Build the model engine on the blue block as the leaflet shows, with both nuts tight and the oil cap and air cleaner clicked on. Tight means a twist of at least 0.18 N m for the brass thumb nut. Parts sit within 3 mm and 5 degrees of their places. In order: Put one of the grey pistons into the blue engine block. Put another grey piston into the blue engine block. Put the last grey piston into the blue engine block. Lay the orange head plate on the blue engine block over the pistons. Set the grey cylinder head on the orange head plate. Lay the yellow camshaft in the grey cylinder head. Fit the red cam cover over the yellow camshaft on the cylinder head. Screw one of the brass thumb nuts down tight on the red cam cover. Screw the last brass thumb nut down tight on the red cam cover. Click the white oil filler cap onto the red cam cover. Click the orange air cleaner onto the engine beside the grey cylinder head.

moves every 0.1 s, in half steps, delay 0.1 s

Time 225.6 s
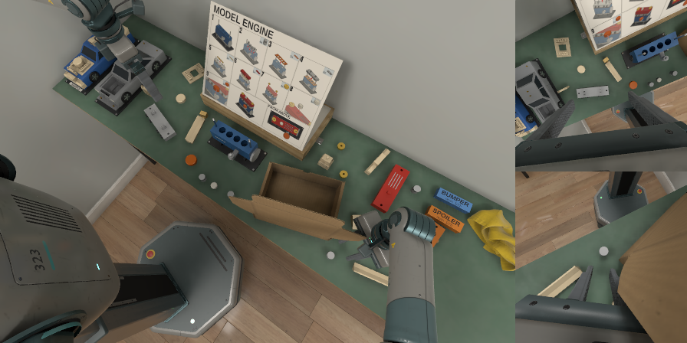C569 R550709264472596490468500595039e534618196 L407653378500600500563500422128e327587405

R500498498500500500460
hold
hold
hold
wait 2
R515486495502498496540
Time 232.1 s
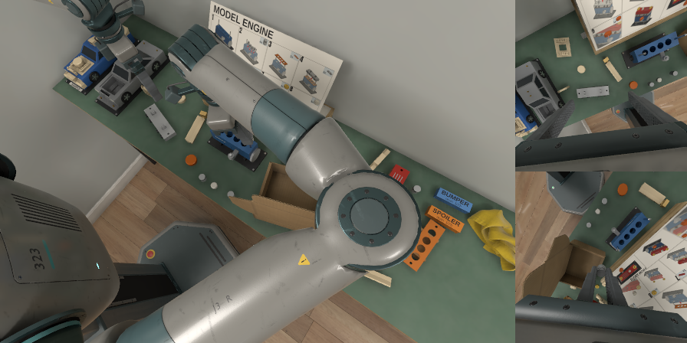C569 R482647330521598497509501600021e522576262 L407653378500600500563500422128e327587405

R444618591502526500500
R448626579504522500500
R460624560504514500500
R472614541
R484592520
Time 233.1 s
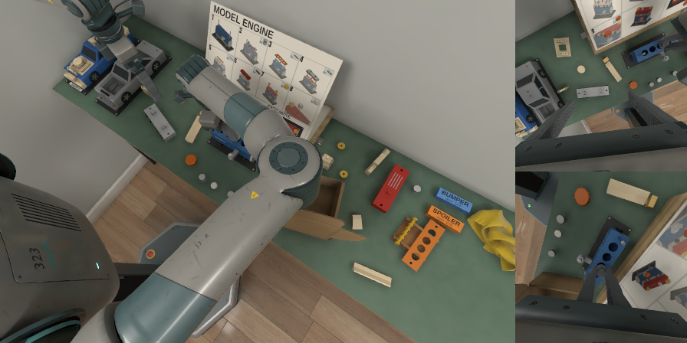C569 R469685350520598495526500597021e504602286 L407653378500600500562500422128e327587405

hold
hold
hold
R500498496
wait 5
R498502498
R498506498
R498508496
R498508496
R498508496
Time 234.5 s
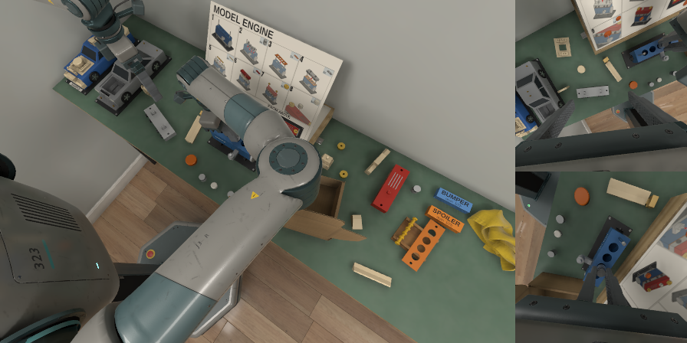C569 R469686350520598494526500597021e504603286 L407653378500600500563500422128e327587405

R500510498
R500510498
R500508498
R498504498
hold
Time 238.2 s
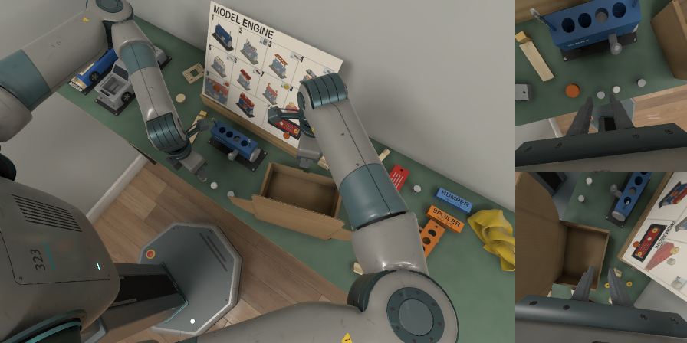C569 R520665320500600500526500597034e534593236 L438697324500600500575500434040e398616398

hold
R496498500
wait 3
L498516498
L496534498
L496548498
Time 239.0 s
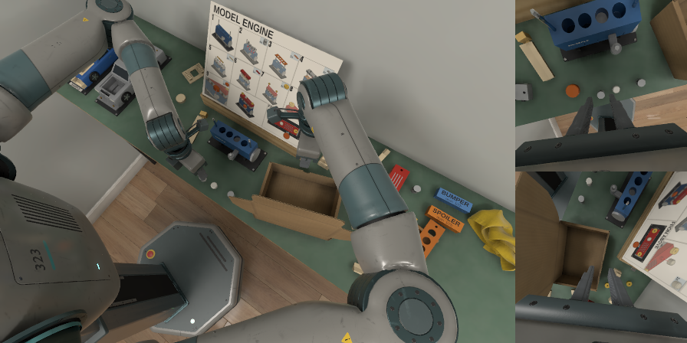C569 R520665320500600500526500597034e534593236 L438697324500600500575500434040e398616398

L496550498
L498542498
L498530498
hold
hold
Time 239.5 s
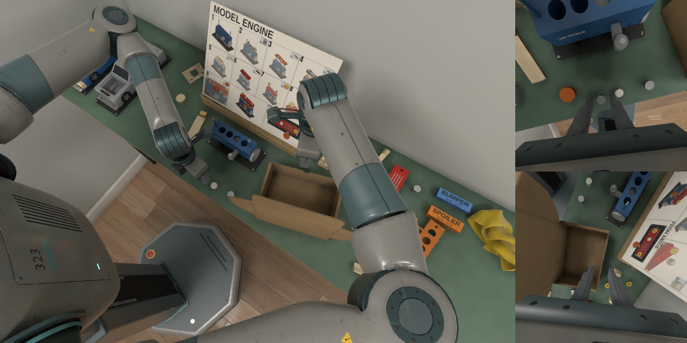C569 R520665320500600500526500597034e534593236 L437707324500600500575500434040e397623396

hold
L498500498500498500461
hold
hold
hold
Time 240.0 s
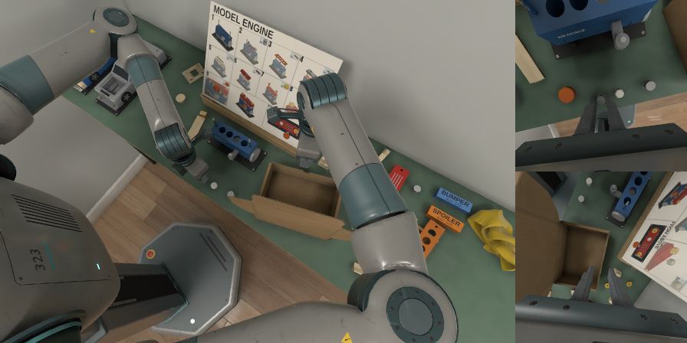C569 R520665320500600500526500597034e534593236 L437708324500600500575500434021e396624396

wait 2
L500478504500496500500
L501454512500488500500
L504422535500464500500
L508404557500438500500e463434530
L510398575500418500500
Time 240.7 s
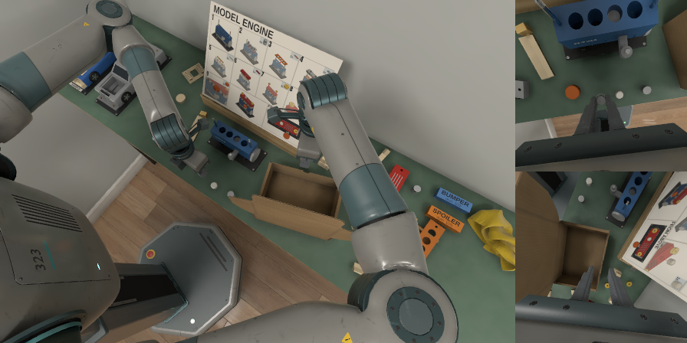C569 R520665320500600500526500597034e534593236 L438699328500600500583500445021e395620398

L514402582500414500500
L512426578500426500500
L511452566502446500500
L507488545502468500500
L506510525502484500500
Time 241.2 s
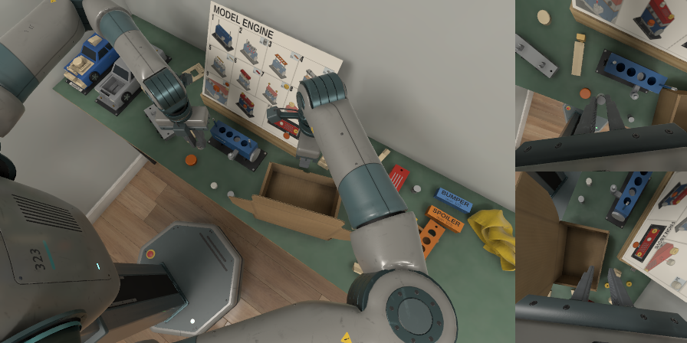C569 R520665320500600500526500597034e534593236 L441683344500600500600500496021e383607405

L501516510
L500508502500498500500
hold
L498500498
hold
hold
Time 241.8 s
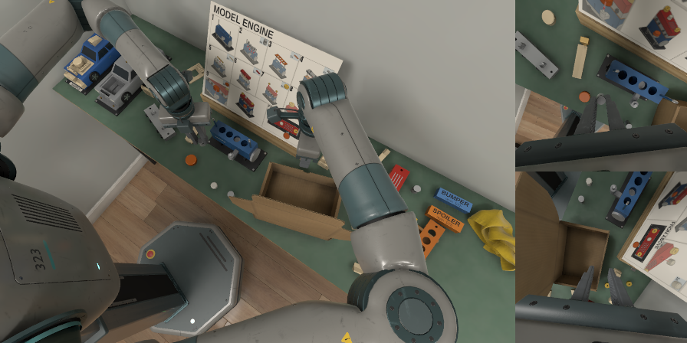C569 R520665320500600500526500597034e534593236 L441685346500600500600500501021e381608405

hold
B500497503
B502488511
B505475522
B507462533
B509452541
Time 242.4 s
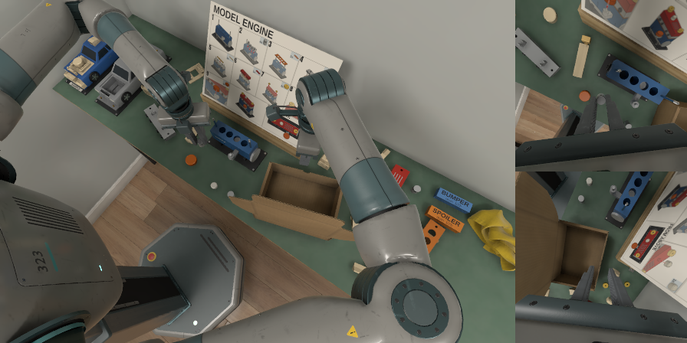C569 R520665322501600500523500597034e538593238 L441685346501600500600499504021e379608402

B510444548
B512440552
B512439554
B512441553
B511446549
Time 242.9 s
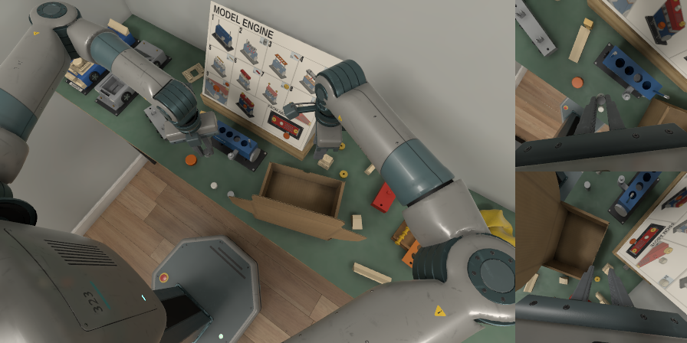C569 R529665327500600500505500600034e560593248 L447685336500600500598500522021e375608380

B510453542
B507463532
B504475522
B502488511
hold
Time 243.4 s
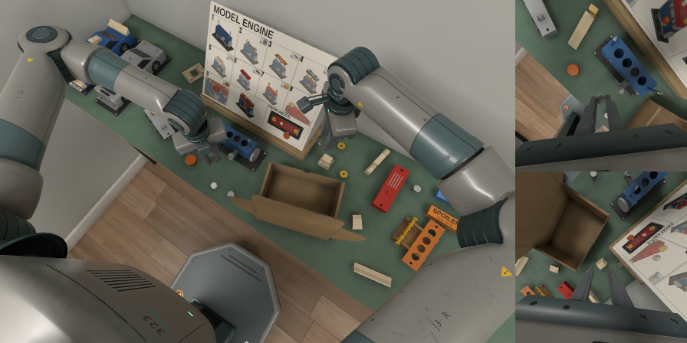C569 R535665333500600500491500600034e576593259 L452685330500600500593500536021e374608364

hold
hold
hold
hold
hold
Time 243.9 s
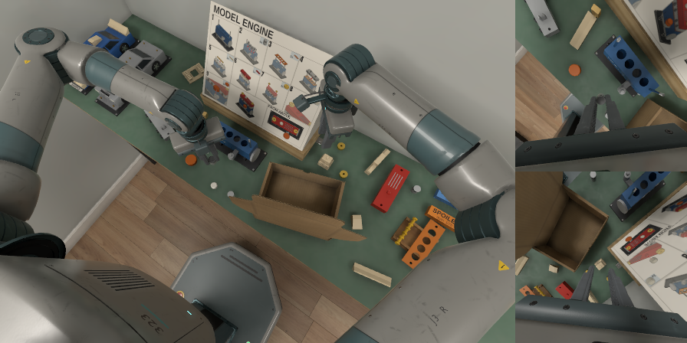C569 R534665334500600500490500599034e577593260 L451685330500600500593500536021e374608363

hold
hold
R515490493 L499482508
R538484486 L504466522500498500500
R575494472 L510458555500490500500
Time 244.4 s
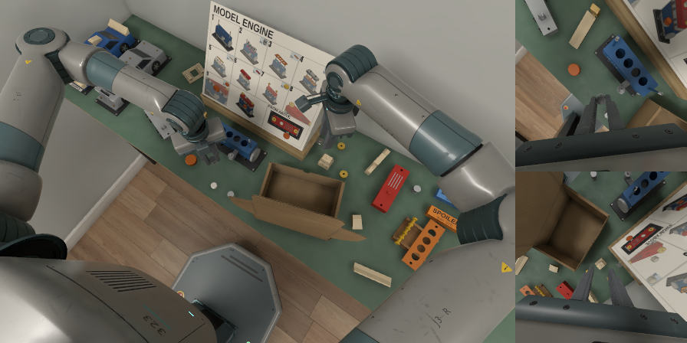C569 R535665333500600500490500599034e577593260 L451685330500600500593500536021e374608363

R605514460500498500506 L516460584500482500500
R629536453 L517472606500474500500
R642550450500498500500 L518484614502468500500
R644560450500496500500 L516504598502472500500
R642568452 L512522576502478500500
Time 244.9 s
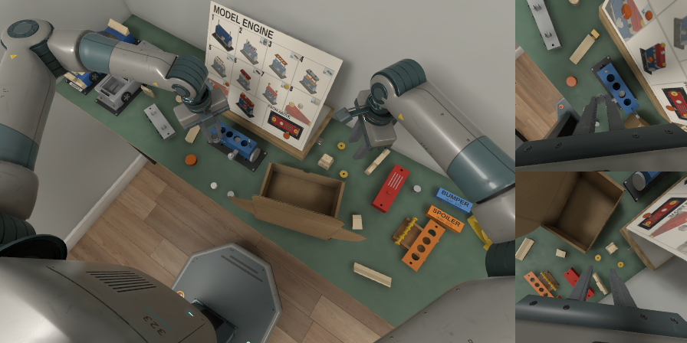C569 R557669326500600500489500599040e586596246 L454678348500600499587500549021e371603363

R642568452500496498500 L508532543
R642564452500496498500e517526449 L504532521
R644556450e514520457 L501522506
R640552452 Le504502500
R623552456502498498500
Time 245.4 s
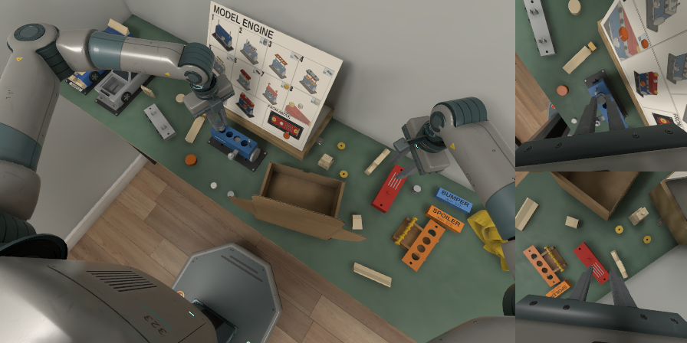C569 R589684316500600499486501599040e591602232 L457683359500600500582500557021e372606363

R600552464
R567552475
R537542488
R513526495
hold
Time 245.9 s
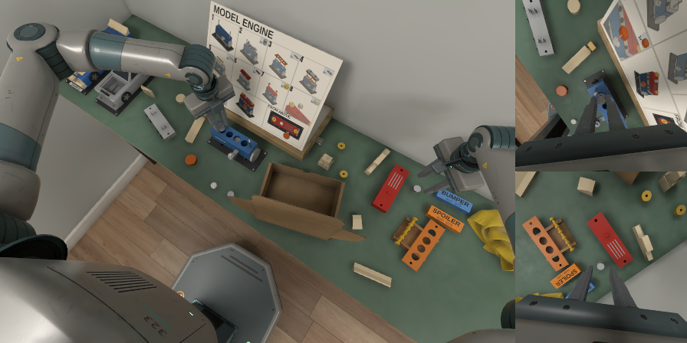C569 R610695309500600500485500599040e592607227 L457684359500600500582500557021e372605363

hold
R498498498
hold
hold
L498500498
L498504498
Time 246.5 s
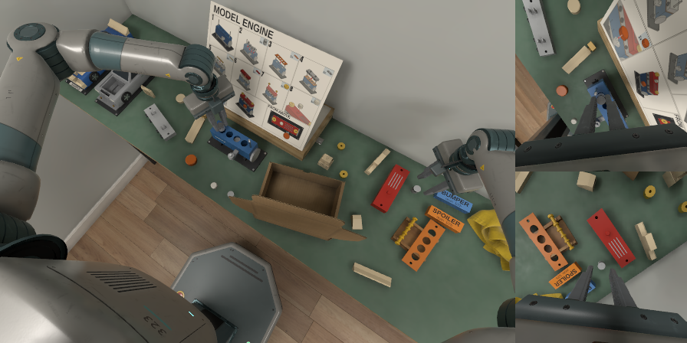C569 R611697309500600500485500599040e592608227 L457684359500600500582500557021e372605363

L498508498
L498510498
L500510498
L500512498
L498512500
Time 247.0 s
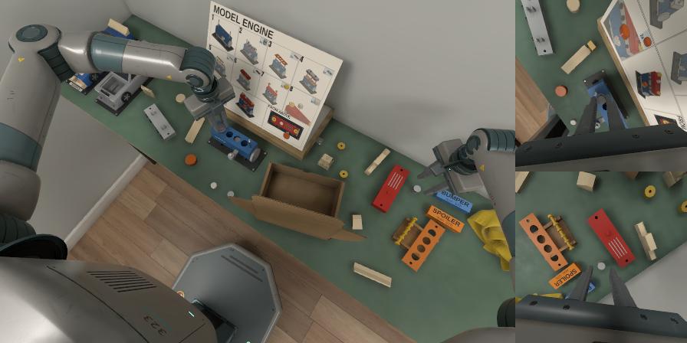C569 R611697309500600500485500599040e592608227 L457686359500600500582500557021e372606363

L498512500
L498512500
L498512498
hold
hold
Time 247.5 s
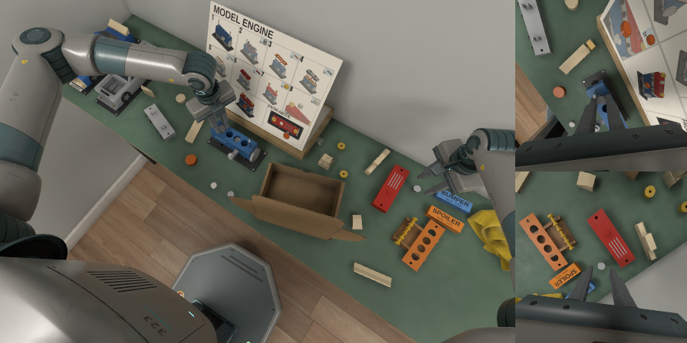C569 R611697309500600500485500599040e592608227 L457689359500600500582500557021e373608363

hold
hold
L498498500500500500513
hold
hold
L498498498
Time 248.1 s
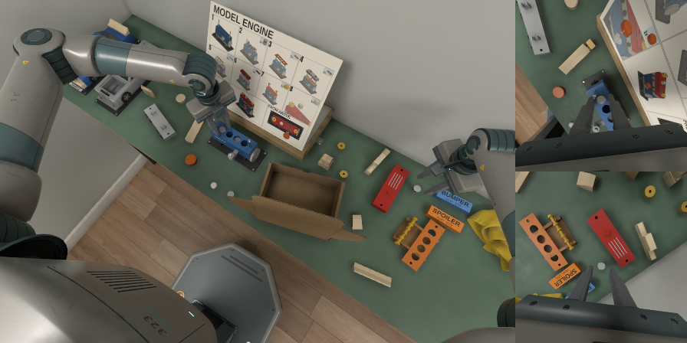C569 R611697309500600500485500599040e592608227 L457689359500600500582500557034e373608363

hold
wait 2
R498514500 L487480509
R496532500 L472458521
R496548500 L443442546
R496550498 L417436568
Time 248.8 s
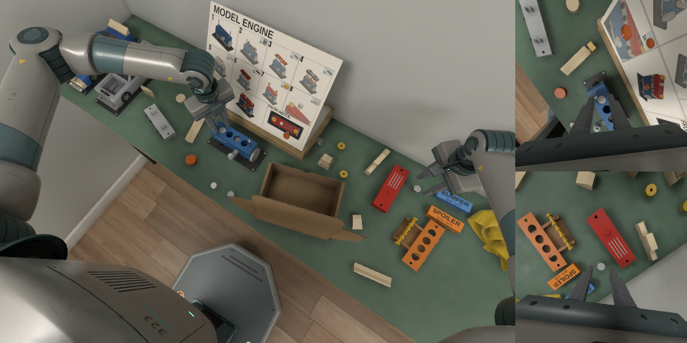C569 R611699309500600500485500599040e591609228 L455686360500600500582500557034e371607363

R498540498500500500500 L399430586
R498528498 L392424591
R498512500 L392420591e418452478
R498506500500500500460 L395422588
R498500498 L403438581
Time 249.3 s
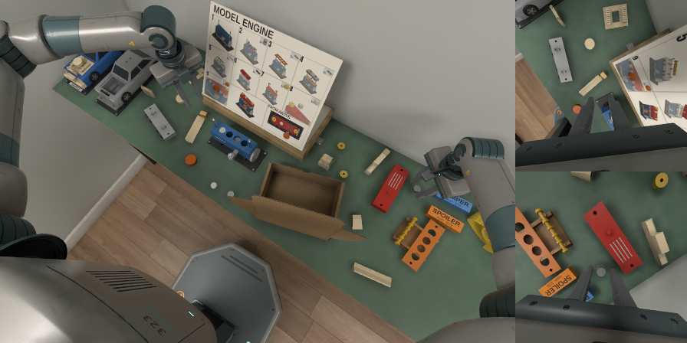C569 R610708309500600500485500599040e590613230 L435671378500600500582500557034e352598359

L417458568
L441488548
L463510528
L483516512
hold
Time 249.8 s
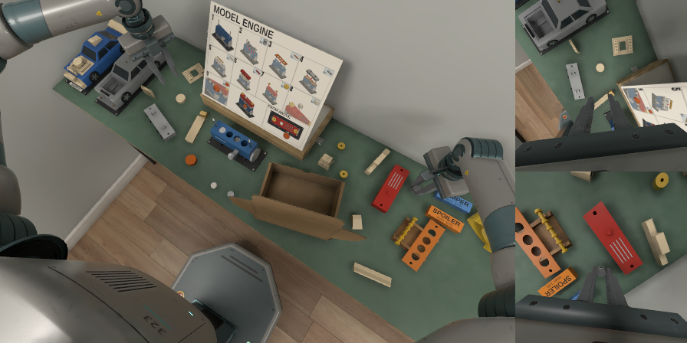C569 R610708309500600500485500599020e590614230 L418664392500600499582500557034e341594355

L498502498
hold
hold
hold
hold
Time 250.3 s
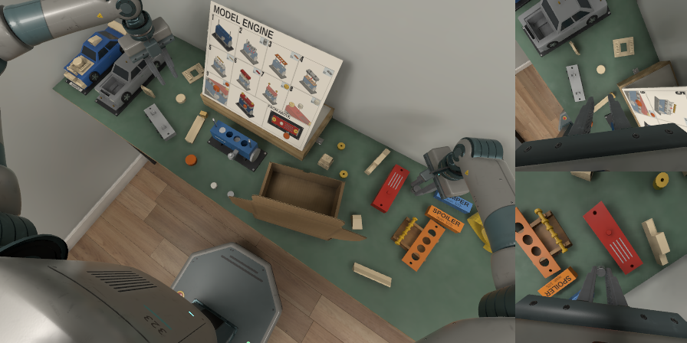C569 R610708309500600500485500599020e590614230 L417665392500600500582500557034e341595355

R488476499
R470452497
R436428499
R401418500
R375418505
R360424510
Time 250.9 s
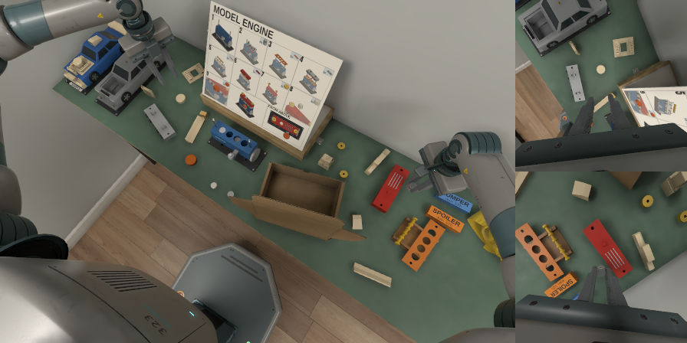C569 R601698309501600500485500599020e592609226 L418665392500600500582500557034e341595355

R353432519498504502500
R350438527498508502500e487472549
R349442537500514502500
R349446543500516502500
R350450551500518502500
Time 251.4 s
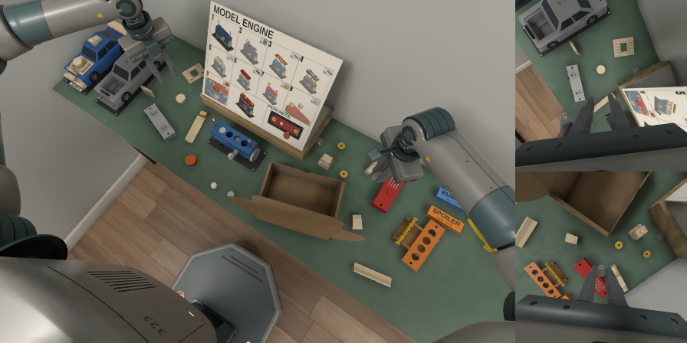C569 R570683314501600500489500599020e591602232 L417665393500600500582500557034e341594355

R352454555500520502500
R353458559500522500500
R355458560500522500500
R353460561500522500500
R353462559500522500500e421484608
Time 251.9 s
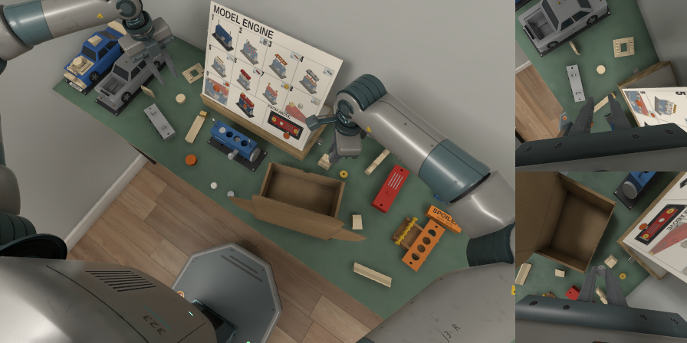C569 R537674327501600500505500600020e581599254 L417665393500600500582500557034e341594355

R352466555502522500500e415482604
R350468551502520500500
R349474545502518502500
R347484541502516502500
R352508535
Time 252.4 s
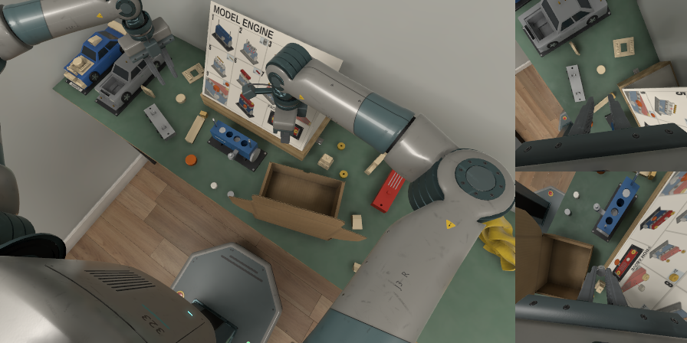C569 R504666339501600499521500598020e562595277 L417665393500600500582500557034e341594355

R362534528502506500500
R393564519
R428582513
R463582504
R486566501
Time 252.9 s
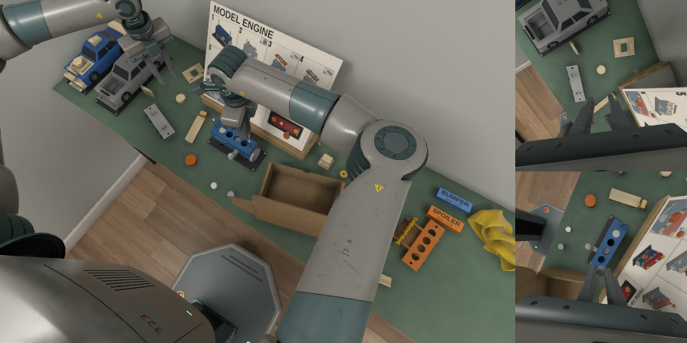C569 R477675346501600499526500597020e541601291 L417665393500600500582500557034e341594355

R496538496
hold
hold
R500498498
hold
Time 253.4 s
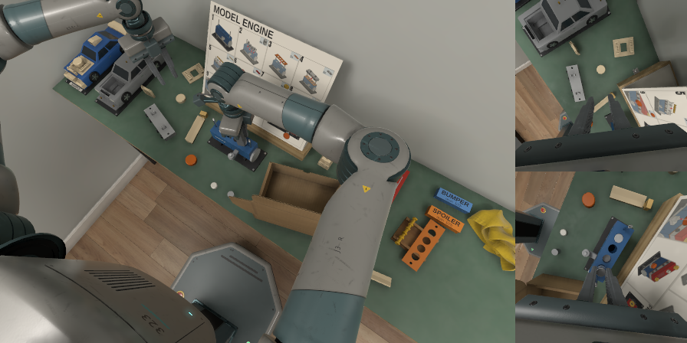C569 R475684346500600500526500597020e539607291 L417665393500600500582500557034e341594355

hold
R500500498
R500502498
R500506498
R500510498
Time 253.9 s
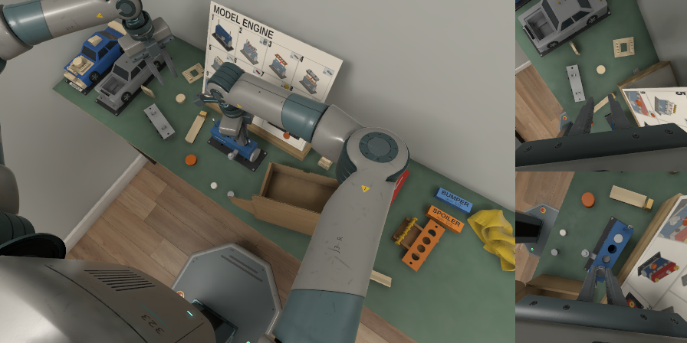C569 R475685346500600500526500597020e539607291 L417665393500600500582500557034e341594355

R500512496
R502512496
R502514496
R502518496
R500522496
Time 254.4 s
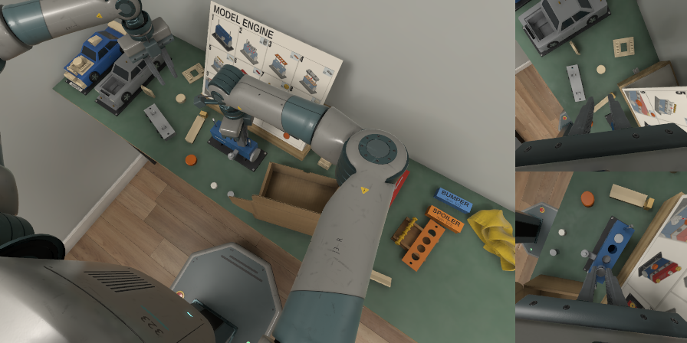C569 R475686346501600501526499597020e539608291 L417665392500600500582500557034e341594355

R498498498
hold
hold
hold
hold
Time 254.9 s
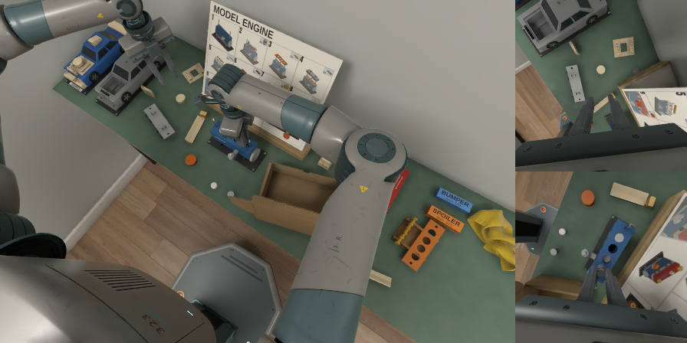C569 R475686346501600499526500597020e539608291 L417666393500600500582500557034e341594355

hold
hold
R502494496
R504492496
hold
R503498494
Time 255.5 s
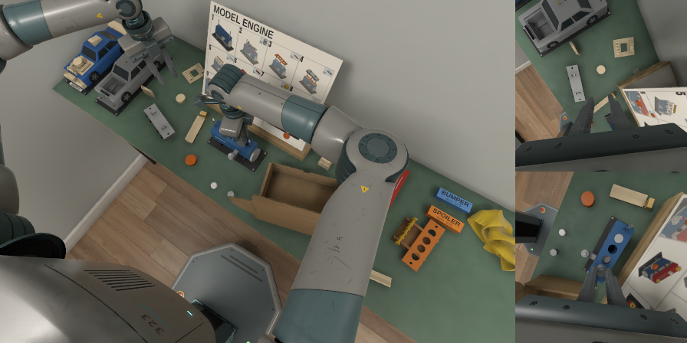C569 R475686346500600500526500597020e539608291 L417665393500600500582500557034e341594355

R500504496
R500508496
R500510498
R500510496
R500514496
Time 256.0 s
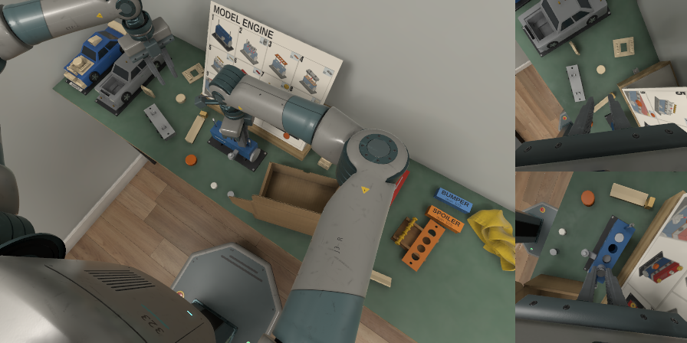C569 R475686346500600500526500597020e539608291 L417665393500600500582500557034e341594355

R500518496
R500520496498500502500
R498498498500500500500
R496492500500500502500
hold
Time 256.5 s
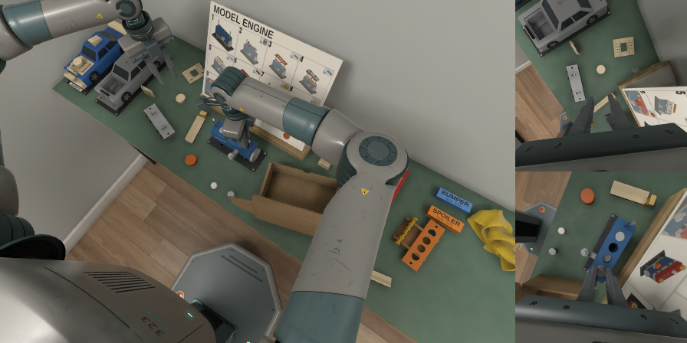C569 R476688346501600500526500597021e539609291 L417665392500600500582500557034e341594355

hold
hold
R498498498502500500500
R500500496500500500500
R498500496
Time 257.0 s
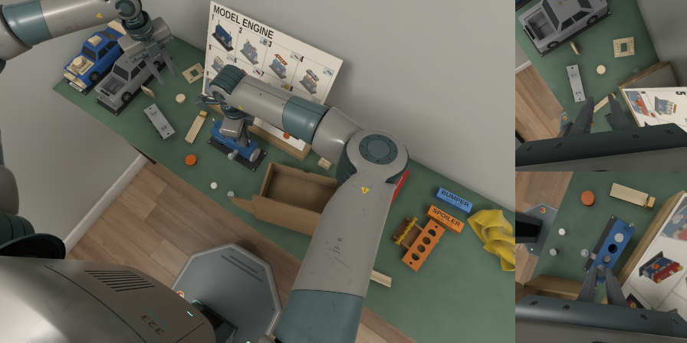C569 R475686346500600500526500597021e539608291 L417665393500600500582500557034e341594355

hold
R498504496
R498508496
R498514496
R498518496
R500498498
hold
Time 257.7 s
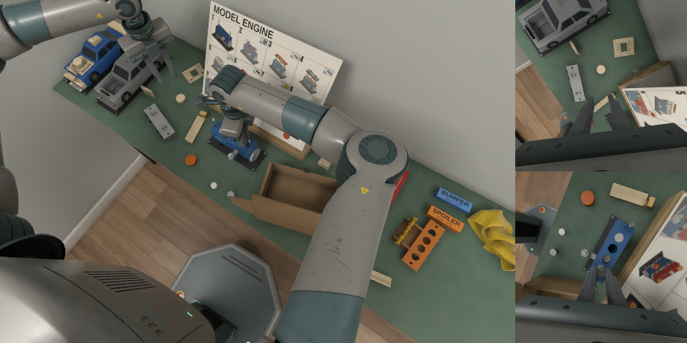C569 R475686346500600500526500597021e539608291 L417665392500600500582500557034e341594355

hold
hold
hold
hold
R500500496
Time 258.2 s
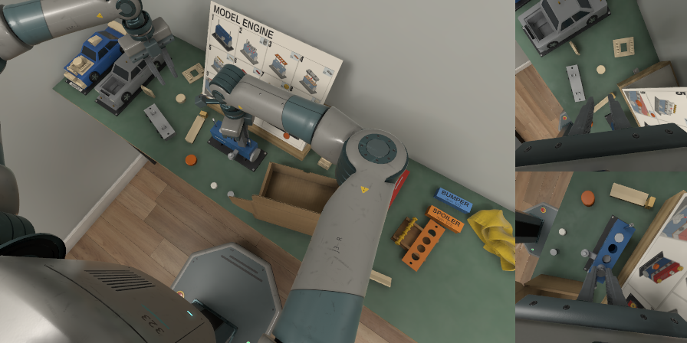C569 R475686346500600500526500597021e539608291 L417665393500600500582500557034e341594355

R502502496
R500502498
hold
R498502498
R496502496
hold
R497502494
R499502492
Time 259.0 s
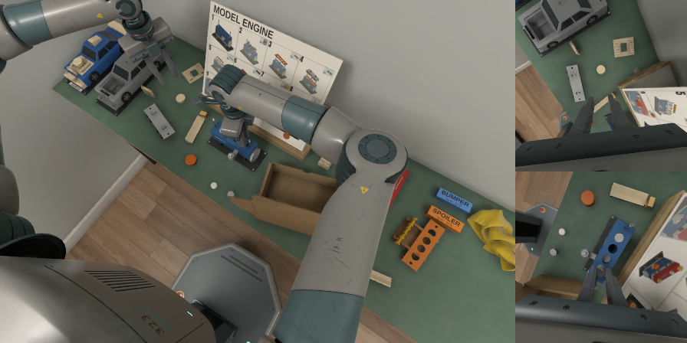C569 R475686346501600500526500597021e539608291 L417665393500600500582500557034e341594355

R501502492
hold
R503502494
R502502496
hold
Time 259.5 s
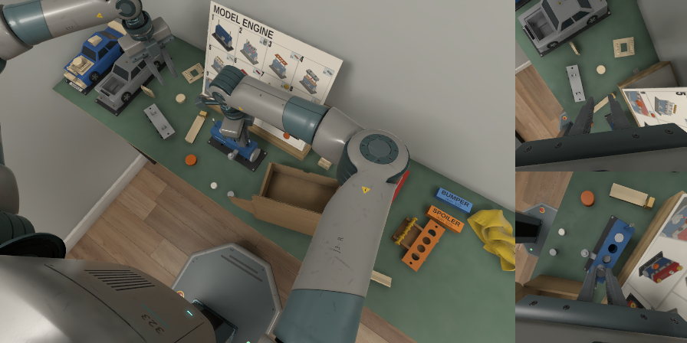C569 R475686346500600501526499597021e540608291 L417665393500600500582500557034e341594355

R500502496
R498502496
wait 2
R496504496
R496506496
R496510496
R496514496
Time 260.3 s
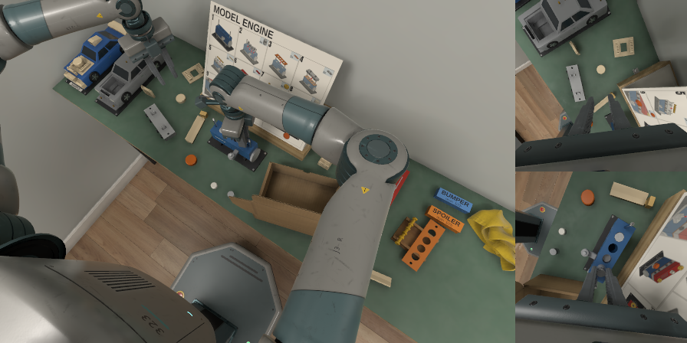C569 R475687346501600500526500597021e539608291 L417665392500600500582500557034e341594355

R496518496
R496522496
R500498498500500500500
R498498498
hold
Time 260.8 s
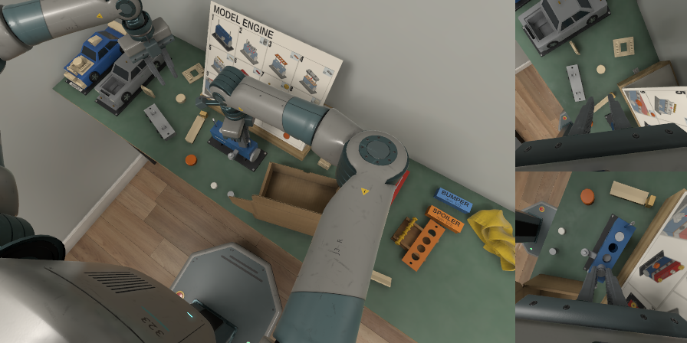C569 R476687346501600500526500597021e539608291 L417665392500600500582500557034e341594355

hold
hold
hold
R496498496500500502500
hold
R494500495
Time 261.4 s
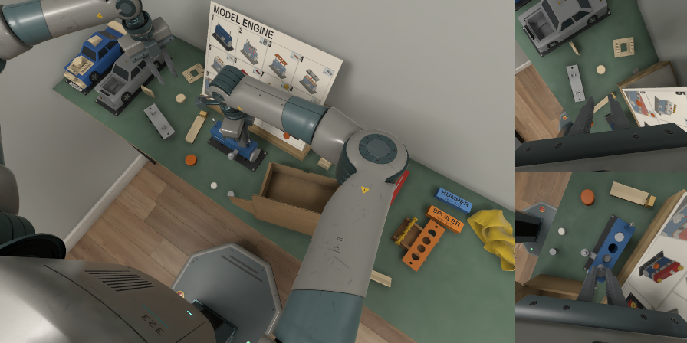C569 R475687346501600500526500597021e539608291 L417665393500600500582500557034e341594355

R494504495
R494506495
R496510496
R496514496
R496518496
R500498498500500500500
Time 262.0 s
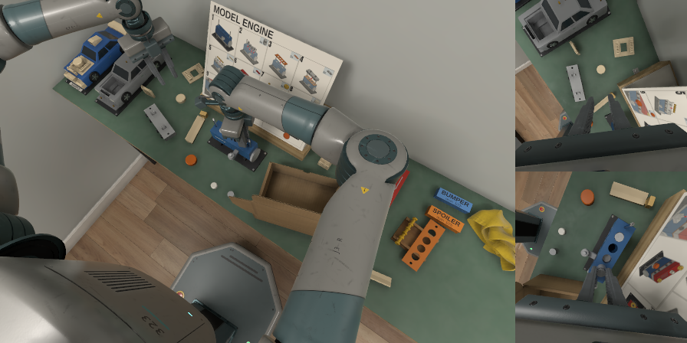C569 R475687346501600500526499597021e539608291 L417665392500600500582500557034e341594355

R498498498
hold
R496498498500500502500
hold
hold
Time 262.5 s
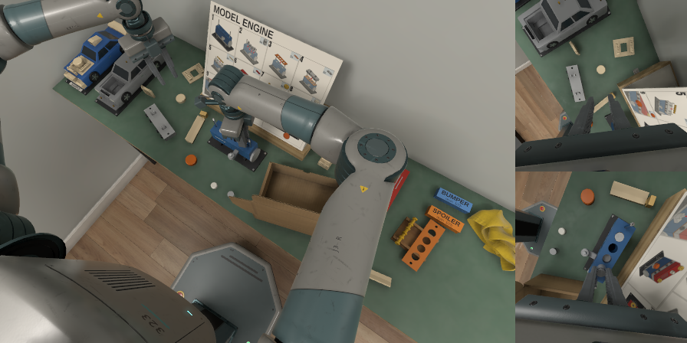C569 R475687346501600500526500597021e539608291 L417665393500600500582500557034e341594355

R498500498500500502500
R500502498
R498502500
R496502500
R494502499
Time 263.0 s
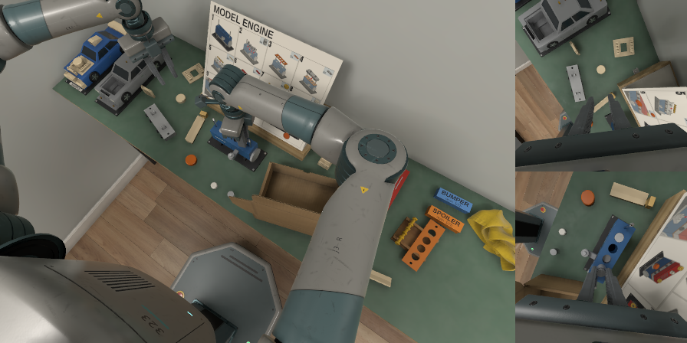C569 R475686346501600499526500597021e539608291 L417665392500600500582500557034e341594355

R492502497
R492502495
R495502493
R497502492
R499502492
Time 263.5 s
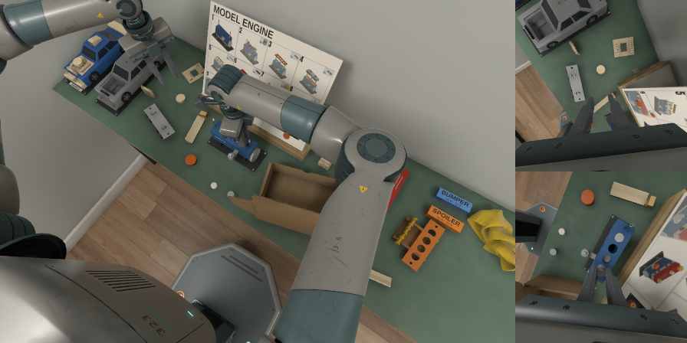C569 R475686346501600500526500597021e539608291 L418665393500600500582500557034e341594355

R501502492
R503502494
R500502496
R500502498
R498502498
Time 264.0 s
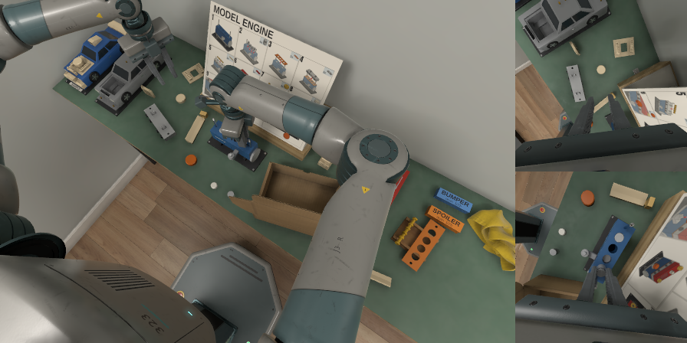C569 R475686346500600500526500597021e540608291 L417665393500600500582500557034e341594355

R496502496
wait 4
R498506496
R498510496
R498514496
R498516496
